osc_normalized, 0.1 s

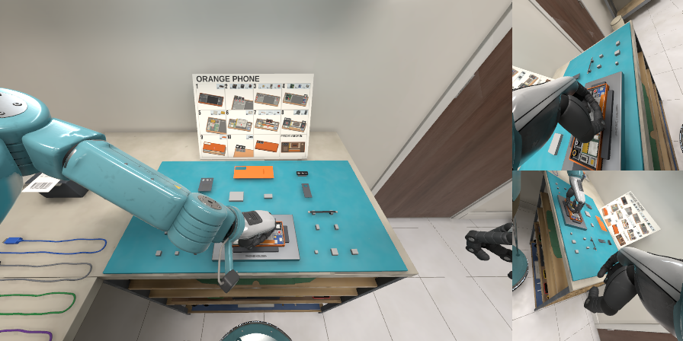R 256 -400 140, 0 0 -100, 76 65 0, 13, tips 17 27 106, 17 67 108, 6 44 74. L 346 -8 27, 0 -1 -100, -58 81 -1, 0, tips 17 -40 105, 20 -50 106, 7 -43 71. Base. Head 0 46. Camera 166 0 467, 70 0 -72, 0 -100 0

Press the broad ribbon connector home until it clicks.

[0.000, 0.000, 0.000, 0.000, 0.000, 0.000, 0.73, 0.000, 0.000, 0.000, 0.000, 0.000, 0.000, 0.000, 0.000, 0.000, 0.000, -0.001, 0.048, 0.002, -0.001, -0.004, 0.99, -0.006, 0.065, 0.029, -0.012, -0.069, 0.026, -0.003, 0.000, 0.007, 0.000, 0.000, 0.000, 0.000, 0.000]
